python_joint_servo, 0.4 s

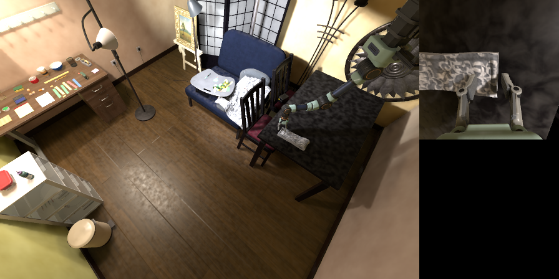R joints 93 16 66 18 -87 -51, 49 -408 807, 31 7 -95, -65 -72 -26, 50. Torso joints 481. Base. Camera 978 -1158 2246, -51 2 -86, 6 100 -1
arm.servo_j([1.623, 0.271, 1.145, 0.309, -1.510, -0.897])
arm.gripper.move(0.050)
torso.move(0.481)
base.move(0.000, 0.000, 0.000)

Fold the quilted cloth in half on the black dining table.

arm.servo_j([1.577, 0.130, 1.573, 0.165, -1.620, -0.782])
arm.gripper.move(0.070)
